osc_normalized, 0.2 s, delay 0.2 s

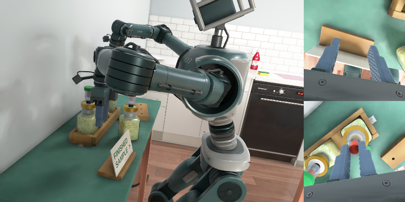R 468 -187 231, 18 -8 -98, -40 -92 0, 15. L 374 198 152, 0 0 -100, -1 -100 0, 47. Base. Camera 145 936 485, 9 -95 -31, -98 -13 11

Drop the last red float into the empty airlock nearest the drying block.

[0.000, 0.000, 0.000, 0.000, 0.000, 0.007, 0.81, 0.000, 0.000, 0.000, 0.000, 0.000, 0.000, 0.15, 0.000, 0.000, 0.000]
